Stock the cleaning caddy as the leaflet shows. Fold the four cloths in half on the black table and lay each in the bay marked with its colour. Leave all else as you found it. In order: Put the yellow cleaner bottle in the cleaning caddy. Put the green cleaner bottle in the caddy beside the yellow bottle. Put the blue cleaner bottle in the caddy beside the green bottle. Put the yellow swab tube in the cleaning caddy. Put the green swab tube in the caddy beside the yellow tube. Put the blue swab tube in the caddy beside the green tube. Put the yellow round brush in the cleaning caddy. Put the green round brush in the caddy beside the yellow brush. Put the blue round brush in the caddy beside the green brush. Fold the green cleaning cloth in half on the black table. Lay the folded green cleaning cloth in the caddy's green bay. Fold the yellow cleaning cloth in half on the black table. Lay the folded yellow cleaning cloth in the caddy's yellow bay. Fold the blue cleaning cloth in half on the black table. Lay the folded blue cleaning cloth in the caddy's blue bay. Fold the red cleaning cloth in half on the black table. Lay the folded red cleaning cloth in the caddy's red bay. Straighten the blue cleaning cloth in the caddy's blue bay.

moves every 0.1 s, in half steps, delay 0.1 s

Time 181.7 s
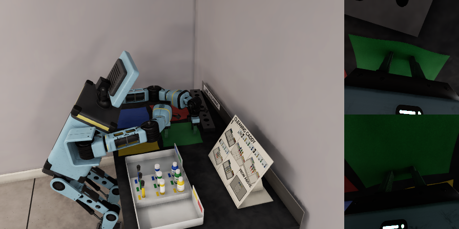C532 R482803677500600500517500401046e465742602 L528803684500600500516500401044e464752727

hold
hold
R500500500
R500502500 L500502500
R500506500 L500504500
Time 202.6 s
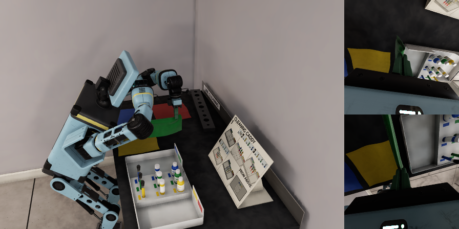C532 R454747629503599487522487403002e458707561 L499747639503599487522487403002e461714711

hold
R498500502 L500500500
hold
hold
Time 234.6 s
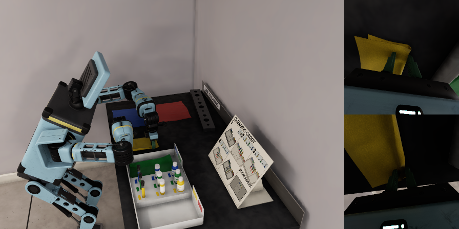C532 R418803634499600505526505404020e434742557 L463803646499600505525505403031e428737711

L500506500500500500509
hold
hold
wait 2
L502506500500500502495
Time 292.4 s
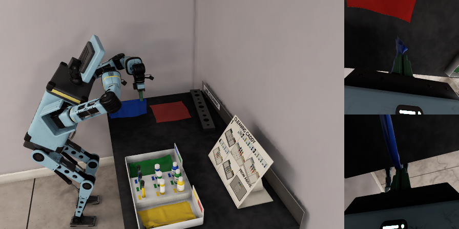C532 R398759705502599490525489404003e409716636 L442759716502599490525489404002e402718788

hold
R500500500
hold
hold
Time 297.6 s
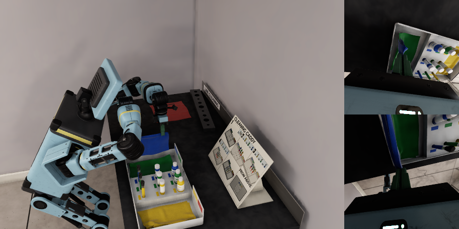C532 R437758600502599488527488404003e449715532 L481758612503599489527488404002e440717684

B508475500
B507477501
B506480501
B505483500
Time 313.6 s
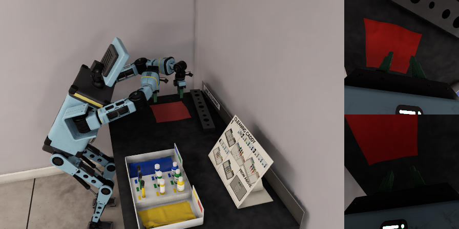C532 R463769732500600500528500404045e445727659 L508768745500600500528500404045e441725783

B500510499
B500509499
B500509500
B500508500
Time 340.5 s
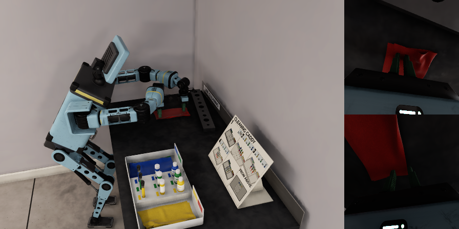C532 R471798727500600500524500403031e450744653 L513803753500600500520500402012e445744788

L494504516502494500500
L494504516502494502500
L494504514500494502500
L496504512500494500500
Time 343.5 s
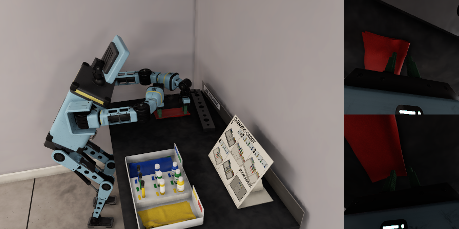C532 R471798727500600500524500403031e450744653 L515797737499600500523500403027e447742772

R502508496504504502500 L506508494504502500500
R504508496504504502495 L508510494504502498500
R504512498504504500500 L506512494504502500500
R502512500 L504514498502502500500
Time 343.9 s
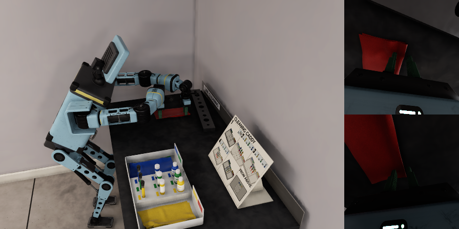C532 R471799727499600502521502402026e450744652 L517799736500600503521503402027e447743768

R500514500 L500516498
R500514500 L500514500
R500514500 L502512500
R500512500 L502510500
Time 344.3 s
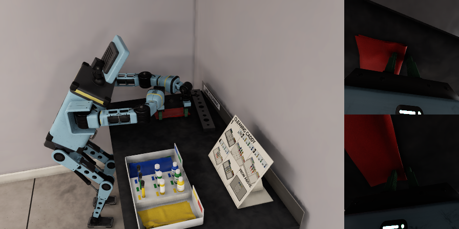C532 R472802727499600503521503402026e450746651 L517802736500600503520503402027e447745766

R500508500 L500508500
R500506500 L500506500
hold
hold
R500506502500500500496 L500506502500500500497
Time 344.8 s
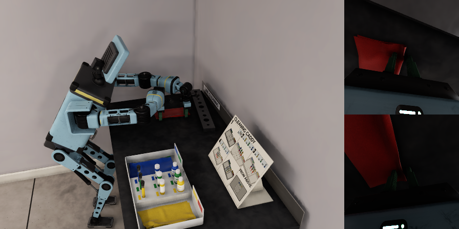C532 R471803727500600503521503402026e450747651 L517803736500600504520504402027e447745766

R500506504500500500493 L500506504500500500494
R500506504
R500506502498500502495 L500506502500500502495
R500506504 L500506504
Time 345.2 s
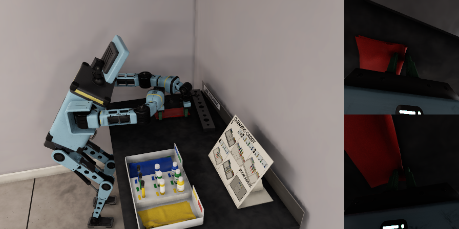C532 R471803727499600504521504402014e450747652 L517803737500600504520504402016e447745766

R500506502500500500497 L500506504498500500497
R500506504
R500506504498500500496 L500506504500500500495
R498506506 L498506510
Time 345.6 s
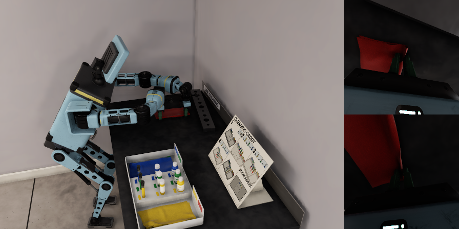C532 R471803728499600504520504402007e450747652 L517803737500600504520504402008e447745768

R498506510500500500497 L498506512500500502497
hold
L500506508500498500497
hold
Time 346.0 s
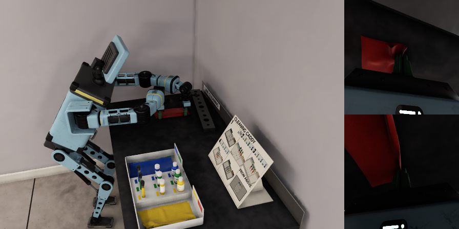C532 R471803729499600503520503402002e450747653 L516803738500600503520503402002e447745769

R498506506500498500497
L500506506500500502504
hold
R498506504500500500504
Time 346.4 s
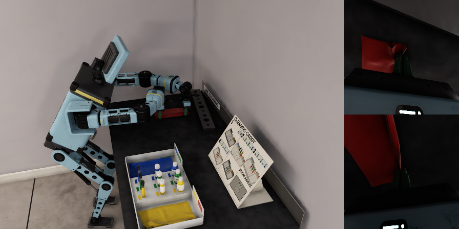C532 R471803729499600503521503402002e450747654 L516803738500600503520503402002e447745770

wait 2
R498500506 L500502508
R498494506 L500494508
R498482506 L500480508500500500500
R498470506498500500500 L498470506498500498500
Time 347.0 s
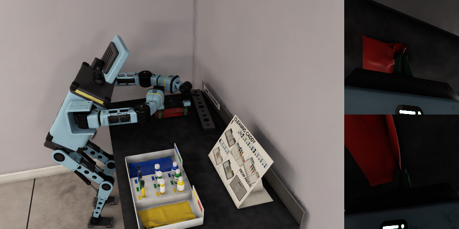C532 R471803729499600503521503402002e450747654 L516802739499600503521503402002e447745770

R498462506 L498464506
R498460506498500500500 L498462506498500500500
R500460506 L498460504
R498462508498500500500 L498460506498500500500
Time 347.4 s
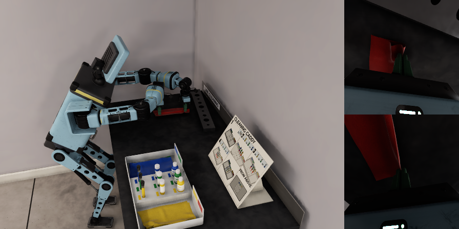C532 R471795731500600502521502402002e449742656 L516795740500600502521502402002e446740773

R498456508 L498456508
R498452508 L498452510498500500500
R498450508 L498450510
R496448510 L498448510
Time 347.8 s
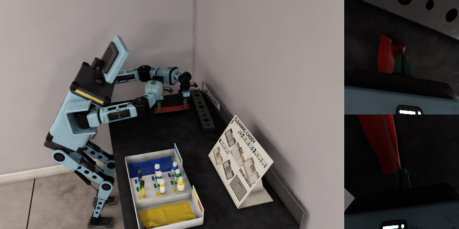C532 R470785732500600501521501402002e449737659 L516785742500600501520501402002e446736775

R494448510 L494448508
R492450508 L490446506
R482448498 L482448498
R472450490 L472452488
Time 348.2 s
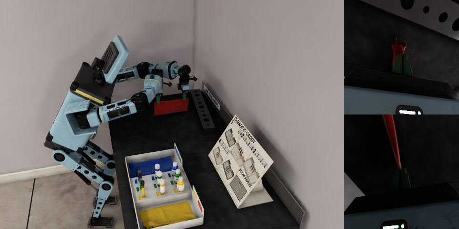C532 R469774734500600501521501402002e447731661 L514773744500600501521501402002e445730776

R462452482500498500500 L462452482500498502500e486466524
R456454478 L456452480
R452452478e490452470 L452454476
R454454478e486444472 L452454476
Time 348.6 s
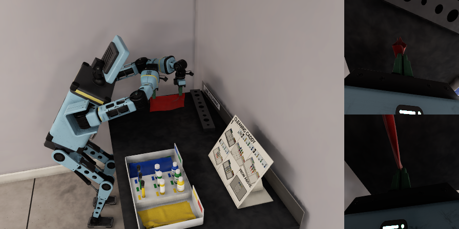C532 R461763731500600501521501402002e446725657 L507763740500600501521501402002e442723781

R454454476498498502500e490464476 L454452476500498500500
R454454476e492474478 L454454476
R454452476 L454454476
R452452476 L454454476
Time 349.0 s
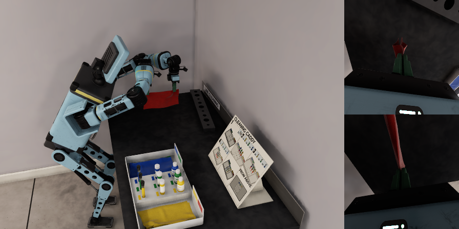C532 R451753726500600500522500402002e444716651 L496752735500600501523501403002e440716784

R452454476500498500500 L454454476
R454454478 L454454476
R456456478 L456456478500498500500
R460460480 L460458480
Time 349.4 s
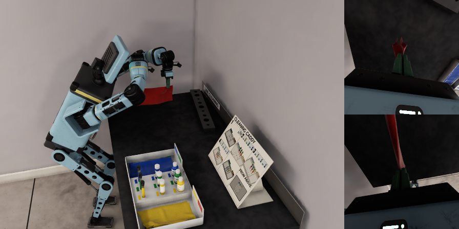C532 R441742721500600501523501403002e442710647 L486742729500600501523501403002e437711784

R470470484 L470470484
R480482490 L480482490
R490490496 L492492496
R498498500500498500500
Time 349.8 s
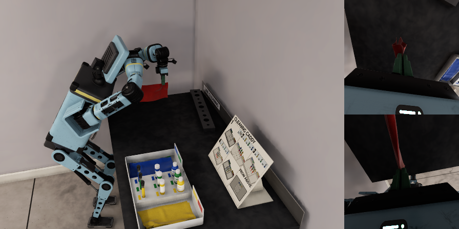C532 R434735717500600501523501403002e440706645 L479735726500600501524501403002e435707784

hold
hold
R500500500
hold
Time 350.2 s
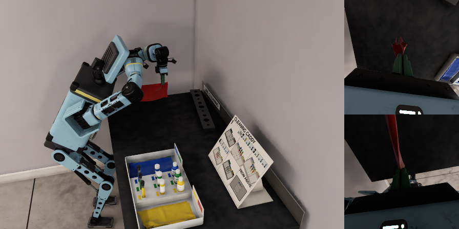C532 R434735717500600501524501403002e440706645 L479735726500600501523501403002e435707784

hold
hold
hold
hold
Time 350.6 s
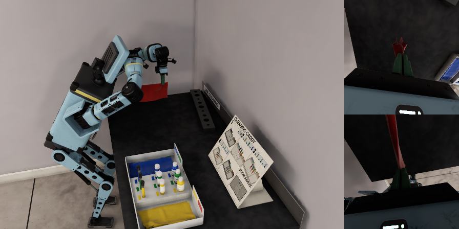C532 R434735717500600501524501403002e440706645 L479735726500600501523501403002e435707784

hold
hold
hold
hold
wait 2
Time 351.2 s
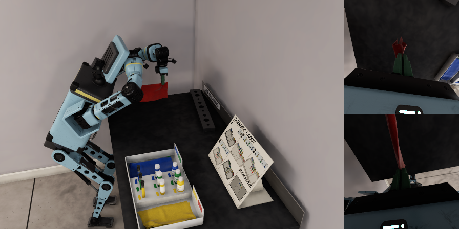C532 R434735717500600501524501403002e440706645 L479735726500600501523501403002e435707784

B500499500
B500497500
B501495500
B501493500
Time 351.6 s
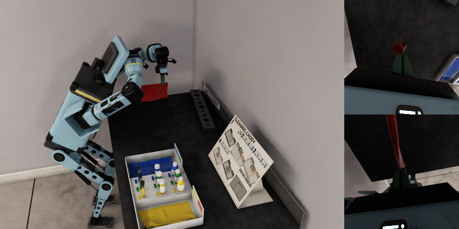C532 R434735717500600501524501403002e440706644 L479735726500600501523501403002e435707783

B501491500
B501490500
B501489501
B501487501
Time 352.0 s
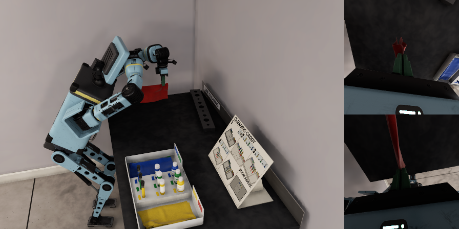C532 R434735713500600501524501403002e440706640 L480735722500600501523501403002e436707779

B501485500
B501484500
B501482500
B502481500
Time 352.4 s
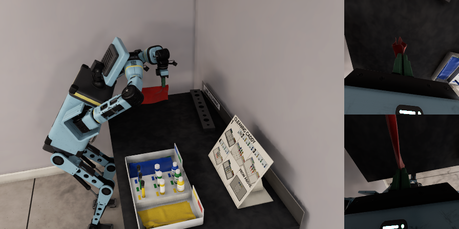C532 R435735706500600501524501403002e441706634 L480735716500600501524501403002e436707773

B502479501
B502478501
L500500498 B502476501
B502475500
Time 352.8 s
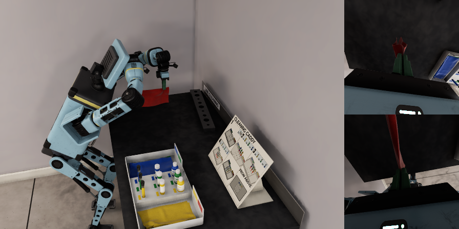C532 R436735698500600501524501403002e442706625 L481735707500600501524501403002e437707764

B502474500
B503472500
B503471501
B503470501
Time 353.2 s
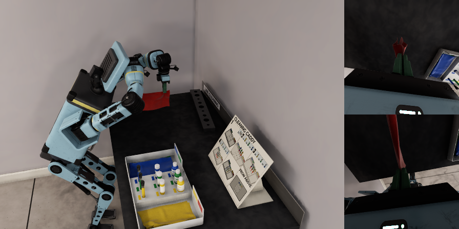C532 R437735686500600501524501403002e444706614 L482735695500600501524501403002e438707753

B502469501
B502468501
B503467501
B503466500
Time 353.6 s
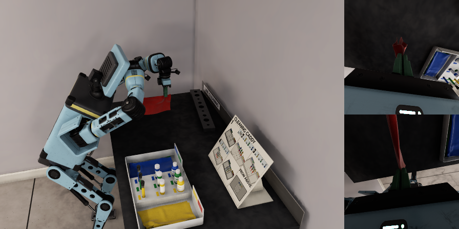C532 R439735673500600501524501403002e445706600 L484735682500600501524501403002e440707739

B503465500
B503464501
B504463501
B504463501
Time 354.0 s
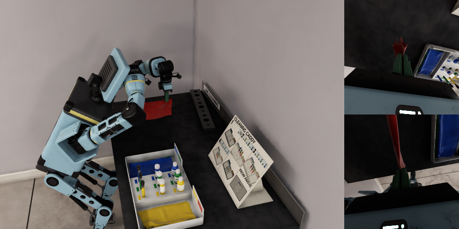C532 R441735657500600501524501403002e447706585 L486735667500600501524501403002e441707724

B503462501
B503461501
B503461501
B504461501
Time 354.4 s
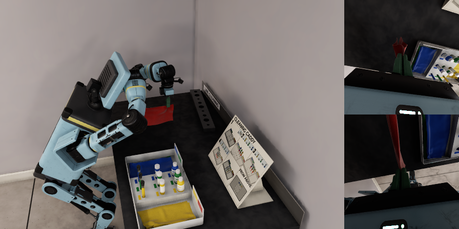C532 R443735641500600501525501403002e450706569 L488735650500600501525501403002e443707708

B504460501
B504460501
B503460501
B503460500
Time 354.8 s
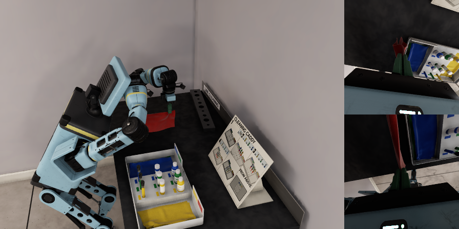C532 R446735624500600501525501403002e452706551 L491735633500600501525501403002e446707690

B503459500
B504459501
B504460501
B504460501
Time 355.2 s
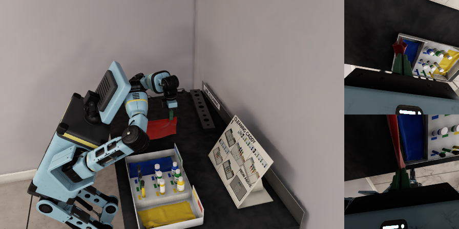C532 R448735606500600501525501403002e455706534 L493735615500600501525501403002e448707673

B503460501
B503460501
B504461501
B504461501
